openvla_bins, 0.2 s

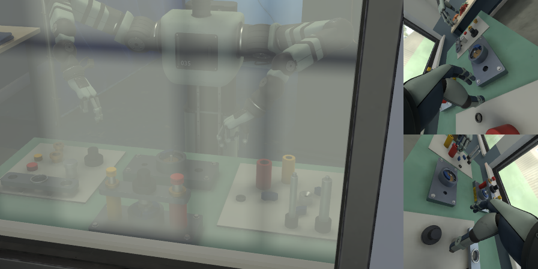R -335 -60 1750, 1 91 42, 65 32 -69, 81, tips 13 -11 103, 20 89 104, 5 90 105, -8 34 55. L 92 29 1675, -1 91 41, 100 -1 6, 39, tips 12 -14 105, 20 -65 106, 5 -65 106, -8 -34 56. Base. Camera 844, -1 -91 -42

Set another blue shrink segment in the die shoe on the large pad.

128 128 128 128 128 128 255 128 128 128 128 128 128 128 128 128 128 128 128 160 133 118 128 80 107 122 128 128 128 128 128 128 128 128 128 128 128 128 128 128 128
